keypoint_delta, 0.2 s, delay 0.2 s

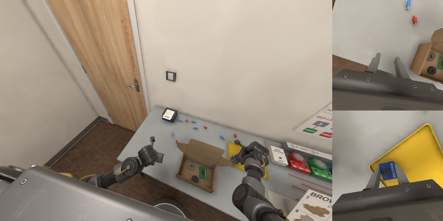R 491 808 306, -12 98 14, 71 -1 70, 39. L -63 695 280, 9 93 36, 97 1 -25, 40. Base. Camera 1641, 0 71 70, 100 0 0

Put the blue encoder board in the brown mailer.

R475413457547507512553496475 L500500500 B500500500
